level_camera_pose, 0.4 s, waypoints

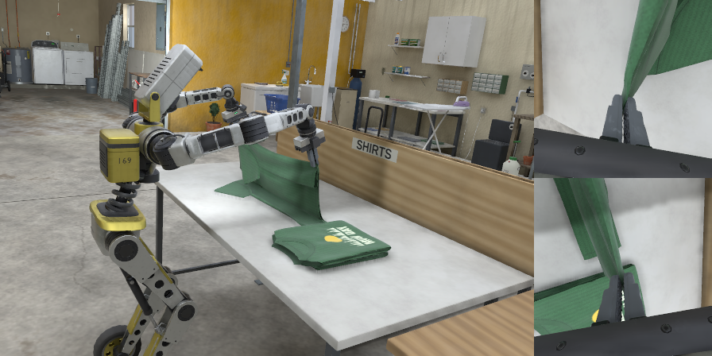R 214 410 1727, 31 93 19, 80 -36 48, 5. L -104 410 2258, 31 93 19, -80 36 -47, 4. Base. Camera 1465, 2 27 96, 100 -8 0
R554603682531593519580464548005 L474602814531593519420536453004 B500500500

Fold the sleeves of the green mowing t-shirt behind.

R548608678530594518581466548007 L468608811530594518419535453006
